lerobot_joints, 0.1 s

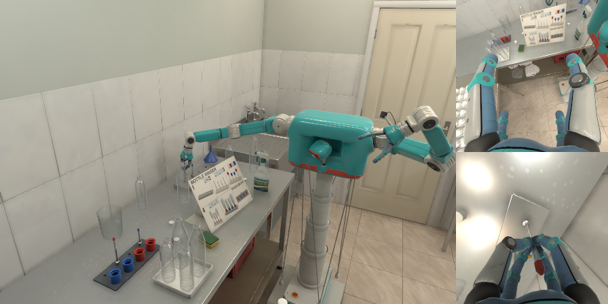R joints -4 71 15 48 64 -76 66, 231 -842 141, 6 -18 -98, -35 -92 14, 2, tips 0 -6 122, 8 0 122, 0 9 123, -8 0 122. L joints 73 62 -21 88 -60 96 -92, 456 227 577, 7 -74 -67, -86 -39 34, 126, tips 0 73 123, 73 0 123, 0 -73 123, -73 0 123. Torso joints 608. Base. Camera 1756 267 1041, -82 -43 -39, -47 88 1
{"right_j1.pos": -3.6, "right_j2.pos": 71.3, "right_j3.pos": 15.3, "right_j4.pos": 48.0, "right_j5.pos": 63.7, "right_j6.pos": -76.2, "right_j7.pos": 65.7, "right_grip.pos": 1, "right_thumb_x.pos": 0.0, "right_thumb_y.pos": -6.0, "right_thumb_z.pos": 121.5, "right_index_x.pos": 7.5, "right_index_y.pos": 0.0, "right_index_z.pos": 122.2, "right_middle_x.pos": 0.0, "right_middle_y.pos": 9.0, "right_middle_z.pos": 122.6, "right_ring_x.pos": -7.5, "right_ring_y.pos": 0.0, "right_ring_z.pos": 122.3, "left_j1.pos": 73.4, "left_j2.pos": 62.2, "left_j3.pos": -20.9, "left_j4.pos": 87.6, "left_j5.pos": -59.7, "left_j6.pos": 95.6, "left_j7.pos": -92.4, "left_grip.pos": 100, "left_thumb_x.pos": 0.0, "left_thumb_y.pos": 72.7, "left_thumb_z.pos": 123.1, "left_index_x.pos": 72.8, "left_index_y.pos": 0.0, "left_index_z.pos": 123.1, "left_middle_x.pos": 0.0, "left_middle_y.pos": -72.8, "left_middle_z.pos": 123.1, "left_ring_x.pos": -72.8, "left_ring_y.pos": 0.0, "left_ring_z.pos": 123.1, "t1.pos": 608.2, "forward.pos": 0.0, "left.pos": 0.0, "turn_left.pos": 0.0}

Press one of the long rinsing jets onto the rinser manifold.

{"right_j1.pos": -3.9, "right_j2.pos": 71.3, "right_j3.pos": 15.5, "right_j4.pos": 48.4, "right_j5.pos": 63.7, "right_j6.pos": -76.2, "right_j7.pos": 66.0, "right_grip.pos": 0, "right_thumb_x.pos": 0.0, "right_thumb_y.pos": 21.0, "right_thumb_z.pos": 98.5, "right_index_x.pos": -28.5, "right_index_y.pos": 3.0, "right_index_z.pos": 88.2, "right_middle_x.pos": 0.0, "right_middle_y.pos": -31.0, "right_middle_z.pos": 79.5, "right_ring_x.pos": 28.5, "right_ring_y.pos": 3.0, "right_ring_z.pos": 86.3, "left_j1.pos": 73.4, "left_j2.pos": 62.2, "left_j3.pos": -20.9, "left_j4.pos": 87.6, "left_j5.pos": -59.7, "left_j6.pos": 95.6, "left_j7.pos": -92.4, "left_grip.pos": 100, "left_thumb_x.pos": 0.0, "left_thumb_y.pos": 72.7, "left_thumb_z.pos": 123.1, "left_index_x.pos": 72.8, "left_index_y.pos": 0.0, "left_index_z.pos": 123.1, "left_middle_x.pos": 0.0, "left_middle_y.pos": -72.8, "left_middle_z.pos": 123.1, "left_ring_x.pos": -72.8, "left_ring_y.pos": 0.0, "left_ring_z.pos": 123.1, "t1.pos": 608.2, "forward.pos": -0.2, "left.pos": 0.0, "turn_left.pos": 0.0}
